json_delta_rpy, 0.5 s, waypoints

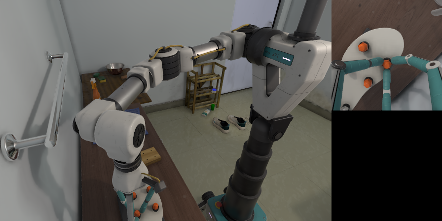R 582 177 177, -1 0 -100, 97 25 0, 18, tips 0 -14 199, 14 8 199, -14 8 199. Base. Camera 585 476 701, -24 -81 -54, -96 29 0

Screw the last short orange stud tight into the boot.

{"arm": {"position": {"x": 0.3, "y": -0.2, "z": 0.2}, "rotation": {"roll": 0.1, "pitch": 0.1, "yaw": -14.9}, "grip": 0.00, "thumb": {"thumb_x": 0.0, "thumb_y": 15.7, "thumb_z": -5.6}, "index": {"index_x": -19.3, "index_y": -11.0, "index_z": -7.8}, "middle": {"middle_x": 19.0, "middle_y": -11.2, "middle_z": -7.8}}}
